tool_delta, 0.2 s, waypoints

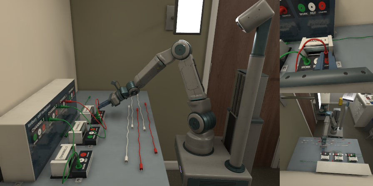R -229 458 1102, -86 50 -3, -4 0 100, 11. Base. Camera 530, 1 32 95, 100 -2 0

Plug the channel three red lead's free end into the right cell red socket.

R495501502501502502489 B500500500
